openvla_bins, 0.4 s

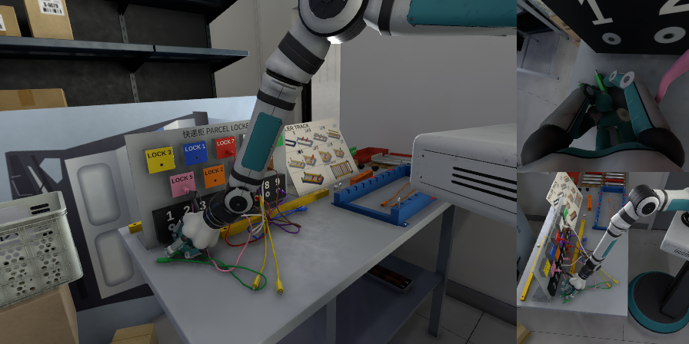R -217 209 705, -70 62 36, 69 72 8, 25, tips 0 16 122, 15 -6 146, -15 -21 76, 12 -15 97, -16 -5 147. Base. Camera 386, -7 -96 -27

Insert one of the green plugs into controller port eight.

128 128 128 128 128 128 51 128 128 129 114 133 121 128 128 128 128 128 128 145 134 119 128 128 128
